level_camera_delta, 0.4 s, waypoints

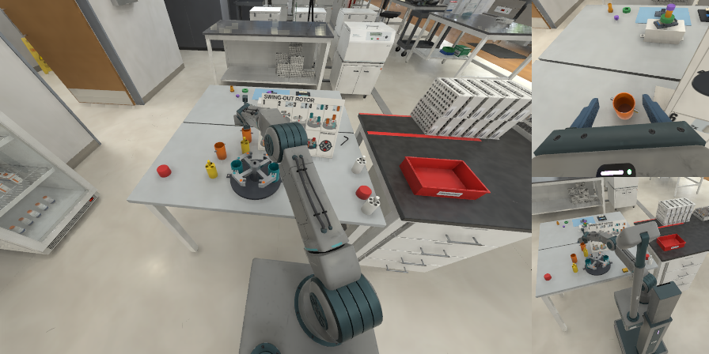R -114 549 847, -15 67 73, 98 1 19, 78. Base. Head 6 50. Camera 689, 0 77 64, 100 0 0

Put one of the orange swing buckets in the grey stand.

R501550520 B500500500
